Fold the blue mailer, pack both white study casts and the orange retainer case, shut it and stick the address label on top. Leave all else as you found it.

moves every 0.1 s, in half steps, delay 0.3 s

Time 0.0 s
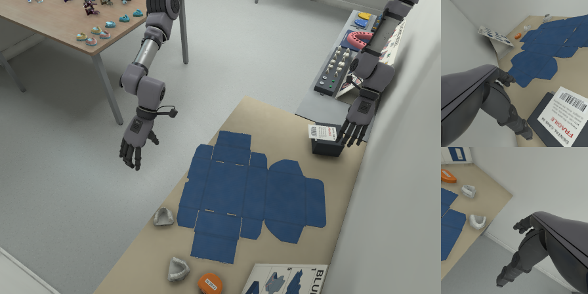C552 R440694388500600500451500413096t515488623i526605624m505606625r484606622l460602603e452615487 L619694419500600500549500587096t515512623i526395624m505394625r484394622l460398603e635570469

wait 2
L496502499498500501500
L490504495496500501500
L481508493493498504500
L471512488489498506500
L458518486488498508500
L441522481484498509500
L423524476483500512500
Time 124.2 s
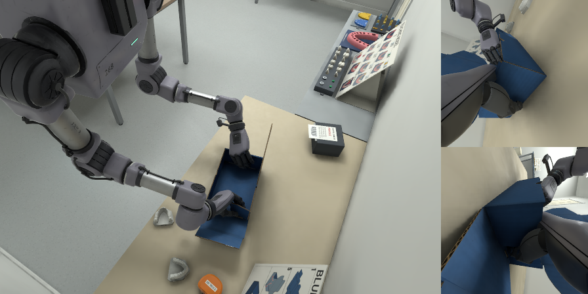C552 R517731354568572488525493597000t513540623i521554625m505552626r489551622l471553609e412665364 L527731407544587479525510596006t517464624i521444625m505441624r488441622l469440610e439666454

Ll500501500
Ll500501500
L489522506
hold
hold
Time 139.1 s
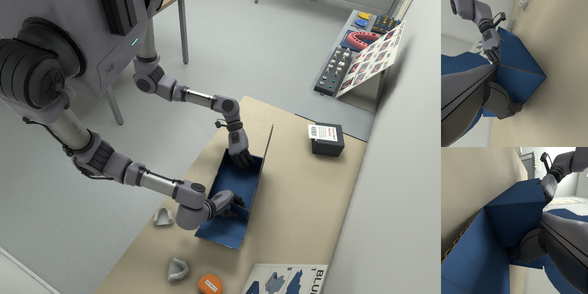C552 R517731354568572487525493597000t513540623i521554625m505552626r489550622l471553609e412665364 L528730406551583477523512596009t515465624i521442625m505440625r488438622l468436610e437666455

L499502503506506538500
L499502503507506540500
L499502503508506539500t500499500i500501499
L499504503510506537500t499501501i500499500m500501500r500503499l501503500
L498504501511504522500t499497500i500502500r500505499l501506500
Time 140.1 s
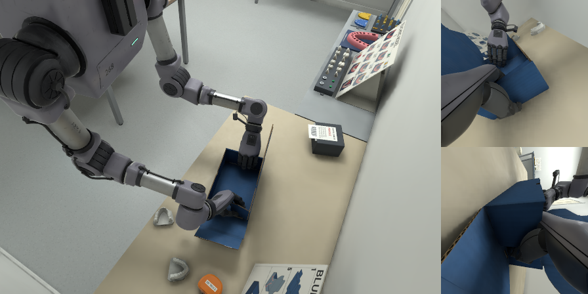C552 R517731354568572487525493597000t513540624i521554625m505551626r489550622l471553609e412665364 L526731407497599489525511596006t515463623i521443624m505441624r488441622l469439609e461665449

L497500497516500497500r500506498l500502500
L497502499514500498500t507463478m500509496l500503499
L497502499510500497500r500505498l500502500
L498502501506500498500
hold
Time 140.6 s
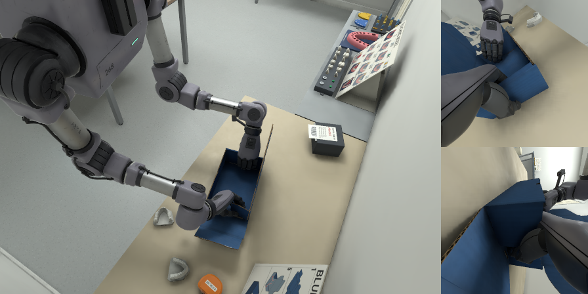C552 R517731354568572487525493597000t513540623i521554625m505551626r489550622l471553609e412665364 L526731407500600503525497597003t514462623i521445624m505443624r488442621l469441609e459665443

Lt507462477l499502500
Ll499502499
Lr500504499l499502499
L498502501499498498500t507465480i499518492m500508497l499502500
L497500503491498490500t505471486i499514494m500506498r500503499l499500500
L497500505481498481500t504478491i499510496m500504499r500502499l499500500
L497500505475500474500t503482493i499508497m500503499l499501500
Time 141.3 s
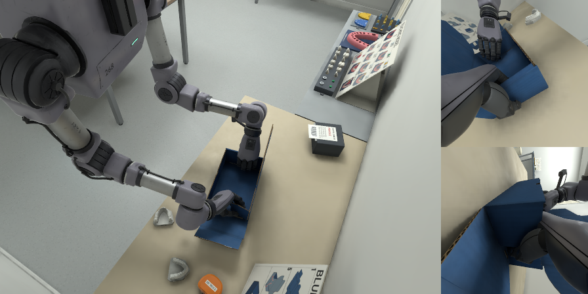C552 R517731354568572487525493597000t513540623i521554625m505551626r489550622l471553609e412665364 L526731407502600506525494597003t515462623i521445624m505443624r488442621l470442609e458665440

L497500505474500473500t503485494i499507497m500502498r500502499l499501500
L499500504478498469500t503486495i500506498m500502499l499501500
L499500503481496468500t502488496i500505498r500502500l499502499
L499500503485496465500t501490496m500502499l499503499
L499500503485496465500t501490497i500504499l499503499
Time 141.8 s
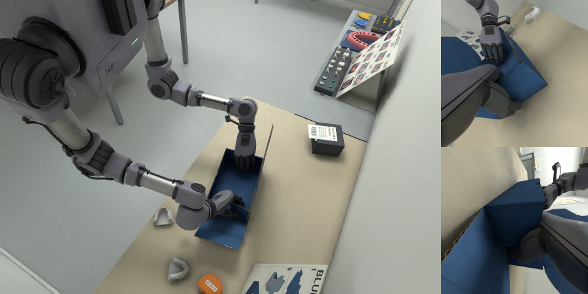C552 R517731354568572487525493597000t513540623i521554625m505551626r489550622l471553609e412665364 L526731407519597489525506597004t516463623i521444624m505442625r488441621l469440610e451666448

L498502501486496464500t501491497r500504499l499502500
L501502502486494464500t500491497i500503499l499502500
L501506502486494464500m500501499l499502499
L497512503490496468500l499503499
L494516506493498477500m500501500l499503499
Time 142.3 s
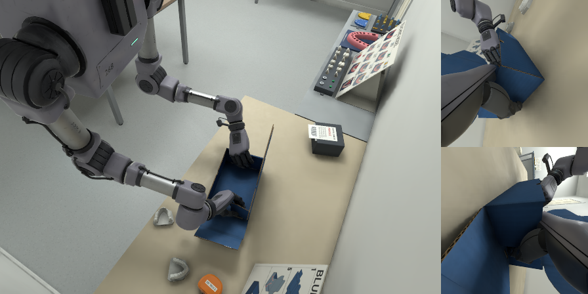C552 R517731354568572487525493597000t513540624i521554625m505551626r489550622l471553609e412665364 L527731407547586479525511596006t517464624i521444625m505442624r488441622l469438610e439666454

Lt500491497i500503499l500501500
hold
Li500504499
hold
Lm500502499
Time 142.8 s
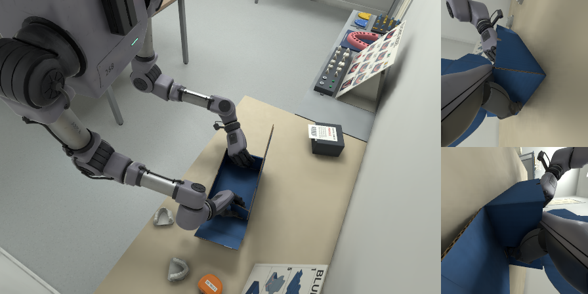C552 R517731354568572487525493596000t513540623i521554625m505551626r489550622l471553609e411665364 L529729406559577477523512597006t516464623i521444624m505441625r488440623l469437610e434666456

hold
hold
L489522506t500492498i500503499
L489524506t499493498
Li500502499m500501500r500504499
Lt499494498
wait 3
Lt500495499i500502500
hold
hold
L490522507t501488496i500505498m500503499r500505498
L490518507i500506498r500504498
L492516507498504492500t500496499i500502500m500501500r500501500l500501500
L491512505497504499500t500501500i500499500m500499500r500499500l500499500
L491510505499506511500t500502500i500499500
L493508504502506525500t500499500i500501500m500501500r500501500l500501500
L496506506504508532500t500499500i500501500m500501500r500501500l500501500
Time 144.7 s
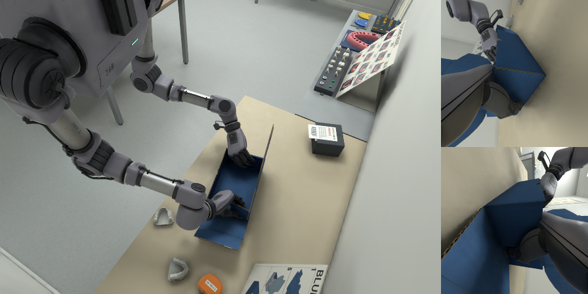C552 R517731354568572487525493597000t513540623i521554625m505551626r489550622l471553609e411665364 L529729406559577477523512597006t516464624i521444625m505441625r488440623l469437610e434666456

L497502505505508536500t500501500i500499500m500498500r500499500l500499500
L497502505506506538500l500498500
L499502503507506540500t501502500r500498500l500498500
L499502503507506540500t501500500i500499499m500500499
L498502501506506538500t500499500m500501500
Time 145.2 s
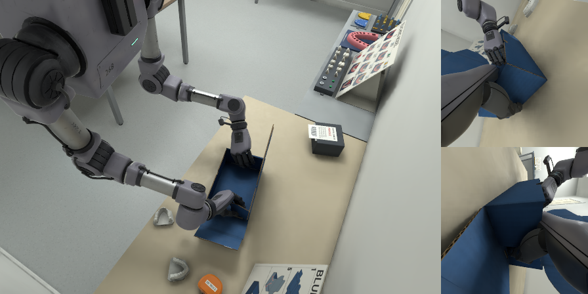C552 R517731354568572487525493597000t513540624i521554625m505551626r489550622l471553609e412665364 L527730407536590477525514596010t515466624i521442625m505440625r488438623l468436610e442667455

L499502503507506540500l500501500
L499502503509506535500i500498500r500503499l501503500
L498502501511504522500t500497499i500501500r500505499l501507500
L496502499514500506500t501487496i500506499m500503499r501506499l500503499
L496504499516500499500t503474490i499513496m500506497r500506498l501504499
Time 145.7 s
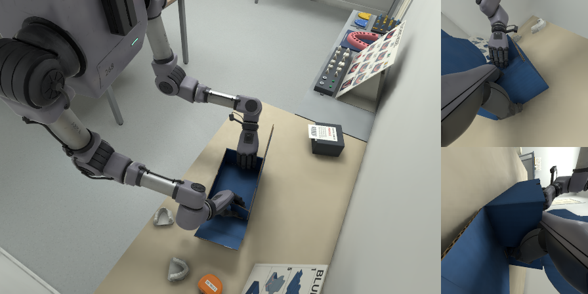C552 R517731354568572487525493597000t513540624i521554625m505551626r489550622l471553609e412665364 L526731407503598481524517595012t515467624i522440625m505439625r488437623l468435610e457666453

L495502497518500496500t505464481i499518492m500510495r501507497l500504499
L497502497518500496500t506463478i499518491r501508497l500502500
L497502497517498494500t506462478i498520491m500510496l500502500
L497502497515498495500r501507497l500502500
L497502497513498496500l500503499
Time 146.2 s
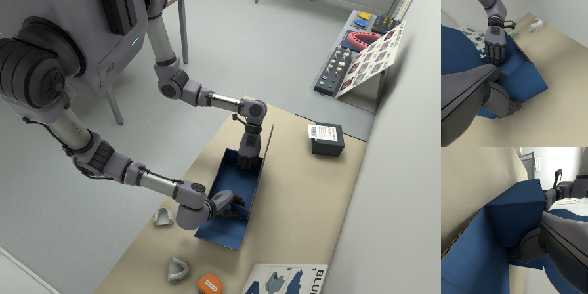C552 R517731354568572487525493597000t513540624i521554625m505551626r489550622l471553609e412665364 L526731407499600495525505597003t515462623i521444624m505442624r488441622l469439609e460665447

L497502499510500499500t507462477l500503499
Ll500502500
Lr500505498l499500500
L498502501
Ll499502500
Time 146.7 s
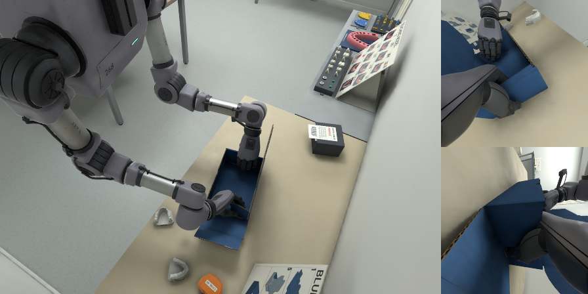C552 R517731354568572487525493597000t513540623i521554625m505551626r489550622l471553609e412665364 L526731407501600506525494597003t515462623i521445624m505443624r488442621l469441609e458665441

Ll499501500
L498502501499498498500t507464479i499517492m500507497l499501500
L499502503490498489500t505470485i499513494m500505498r500504499l499501500
L499500503481500481500t504477490i499509496m500503499r500503499l499501500
L497500505475500474500t504481492i499507497m500502499l499501500
L499500503474498473500t503484494i500506498l499501500
L499500503478498469500t503486495i500505498m500502499l499502500
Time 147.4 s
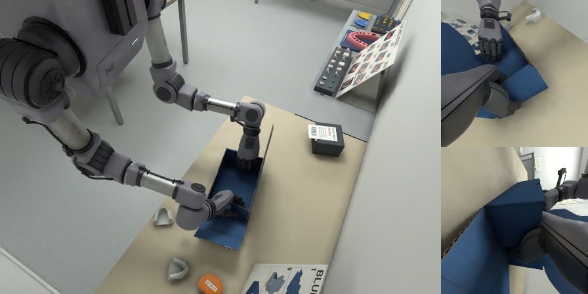C552 R517731354568572487525493597000t513540624i521554625m505551626r489550622l471553609e412665364 L526731407504600504524495597003t515462623i521445624m505443624r488442622l469441609e457665441

L499500503481496468500t502488495r500503499l499503499
L498500501483496466500t501488496i500504499l499503499
L498502501485496465500t500489496i500503499m500501499l499504499
L499502503486496464500t500489497m500501500l499502499
L501502502488494464500t500490497l499502499
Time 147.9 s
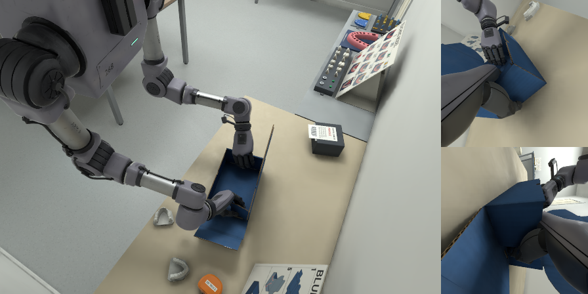C552 R517731354568572487525493597000t513540624i521554625m505551626r489550621l471553609e412665364 L527731407530594484524509597005t516463623i521444624m505442625r488440622l469438610e446667451

L501506502488494464500i500502500l499502499
L497512503488496468500l499501500
L494516506491498478500l499501500
Lt500490497i500502499
Lm500502499
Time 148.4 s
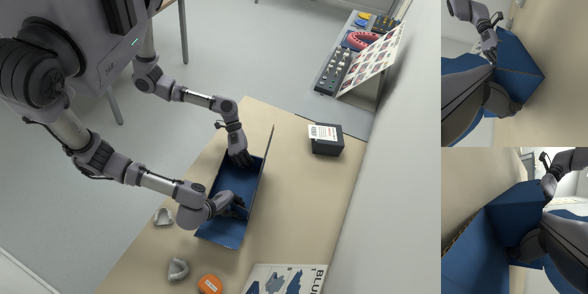C552 R517731354568572487525493597000t513540624i521554625m505551626r489550621l471553609e412665364 L528730406557579477524511596006t516464624i521444624m505441625r488440622l469437609e435666455

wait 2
L489522506t500492497r500504499l500501500
L489524506i500502499m500501499
Lt500493498i500501500
Lt500494498
hold
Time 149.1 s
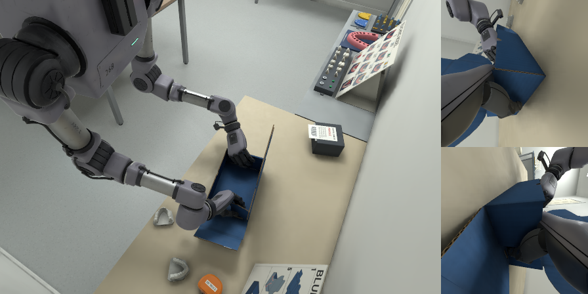C552 R517731354568572487525493597000t513540624i521554625m505551626r489550621l471553609e411665364 L529729406559577477523512597006t516464624i521443624m505441625r488439623l468436610e434666456

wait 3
Lt499495499
Lm500501500
hold
Lt500494498
Lt500491497i500503499m500503499
L489522506t501484494i499506497m500505498r500505498l500502499
L489518506t501485495m500504499r500504498l500502500
L489516506498504492500t500495499i500502500m500501500r500501500l500501500
L490512507497504499500t500501500i500499501m500499500r500499500l500499500
L491510505499506511500t500502500i500498501m500498500
L491508505502506525500t501500500i500501500m500500499r500501500l500501500
L496506506504508532500t501499500i500500499r500501500l500501500
L497502505505508536500t501500500i500499499m500499500r500499500l500498500
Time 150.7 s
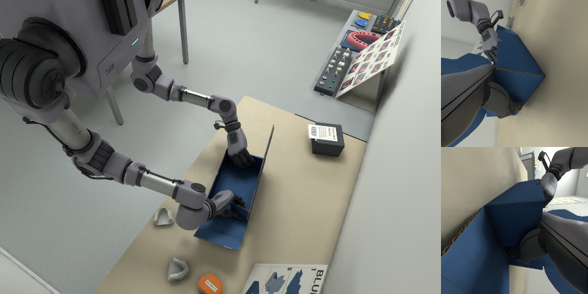C552 R517731354568572487525493597000t513540624i521554625m505551626r489550621l471553609e411665364 L528729406557579477523512597008t515464624i521443625m505440625r488438623l468435610e434666456

L497502505506506538500t500501500
L497502503506506538500r500498500
L499502503507506540500
L501502502507506540500l500501500
L501502502508506539500l500502500
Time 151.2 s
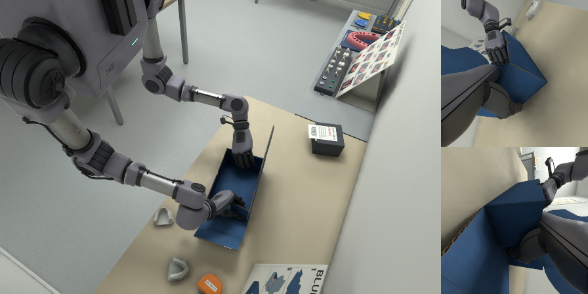C552 R517731354568572487525493597000t513540624i521554625m505551626r489550621l471553609e412665364 L527730407530593478524515596011t516466624i522441624m505439625r488437623l468434609e444667455

L499502503510506537500i500497501m500501500r500504499
L498502501511504522500t500496499i500499500r501506499l501505500
L496502501514500506500t501487496i500505499m500503499l500501500
L494504500516500499500t502475490i499513496m500506498r500505498l500502500
L495502497516500497500t505465482i499518493m500509496r501507497l500503499
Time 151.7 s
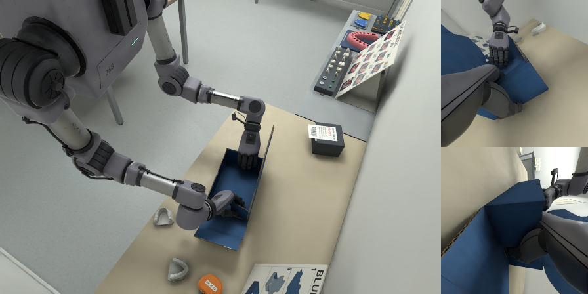C552 R517731354568572487525493597000t513540624i521554625m505551626r489550621l471553609e412665364 L526731407500599483524517596012t515466624i522440625m505438625r488437623l468435609e460666452

L497502497515500495500t506463478i499518491m500510495r501508497
L496502495517500494500t506462478i498519491m500511495r501507497
L497502497518500496500t507462477l500501500
L497502497514498498500l499500500
L497502497510498497500r500506498l499500500
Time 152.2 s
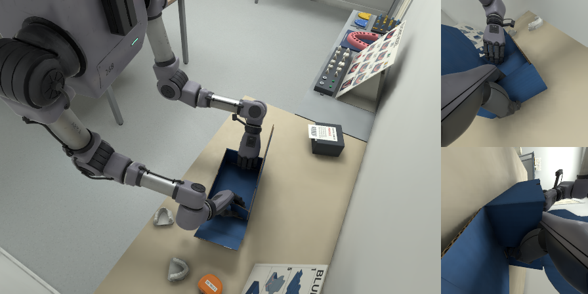C552 R517731354568572487525493597000t513540624i521554625m505551626r489550621l471553609e412665364 L526731407499600497525503597003t515461623i521443624m505442624r488441622l469438609e459665446

L497502499m500509496r500505498l500501500
L497502499502500499500
hold
hold
L498500501491498490500t507464479i499516492r500504499l500501500
